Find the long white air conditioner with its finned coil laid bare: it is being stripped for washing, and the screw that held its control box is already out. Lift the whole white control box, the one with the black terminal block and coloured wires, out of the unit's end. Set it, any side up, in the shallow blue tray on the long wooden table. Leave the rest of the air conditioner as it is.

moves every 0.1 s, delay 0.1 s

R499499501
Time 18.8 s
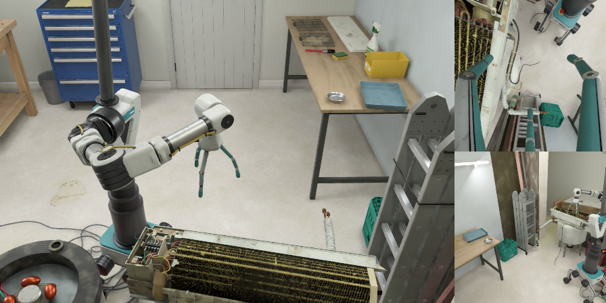C536 R483731532500600500538500592175t500404700i583548700m417548700e416674475

R498499500500498500500t500506500i495497500m505497500
R495499497500496500500t500511500i490494500m510494500
R488499492500491500500t500507502i491495503m509495503
R481499485499486500500t500524504i470483505m530483505
R471500476499478500500t500502499i499500499m501500499
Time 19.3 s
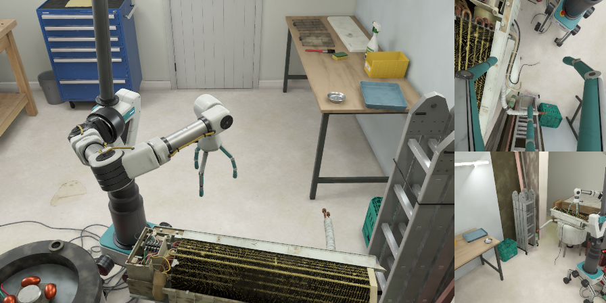C536 R481731530500600500533500594156t500414701i573542702m427542702e413675473

R462500469500471500500t500512501i485491501m515491501
R454502462500464500500t500490497i514508496m486508496
R448504456500459500500t500493498
R444507453500455500500
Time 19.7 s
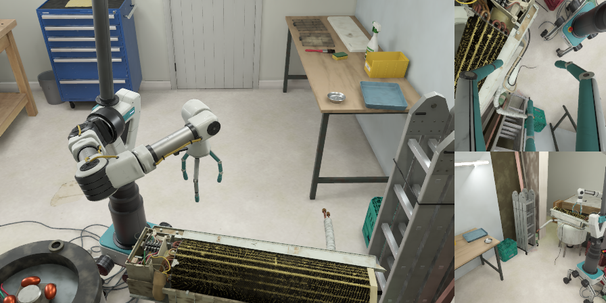C536 R469732520500600500502500600141t500421701i565538702m435538702e398680465

R443509451500454500500
R442512451499453501500e425527483
R443514452499453501500e425526488
R444518453499453501500e424526494
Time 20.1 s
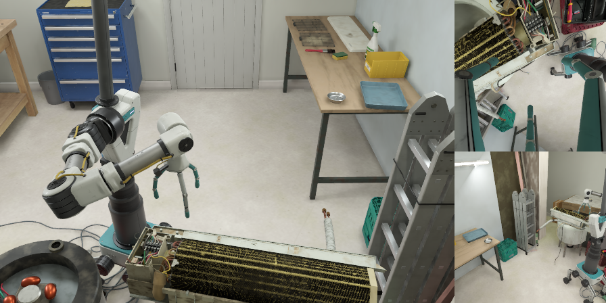C536 R452735504501600501454500589155t500416699i573542700m427542700e375688459

R446521454499454500500
R449524458499456500500
R454525462499460500500
R462524469499465501500
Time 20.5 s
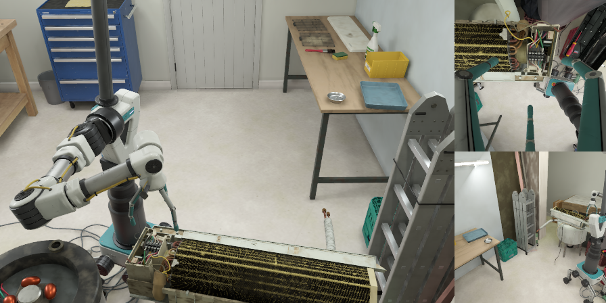C536 R435742489501600500417501556155t500416699i573542700m427542700e353697460

R470522476499471501500
R478518483500478501500
R485513488500485500500
R491507493500491500500
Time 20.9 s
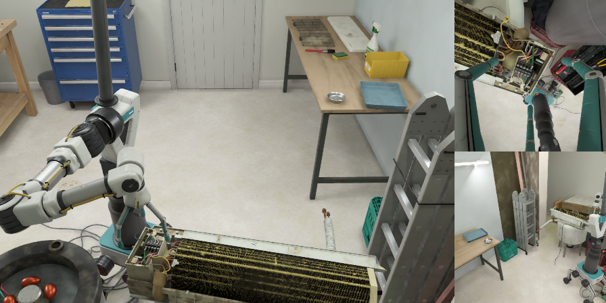C536 R426749482500600500405500530155t500416699i573542700m427542700e343700462

hold
hold
hold
hold
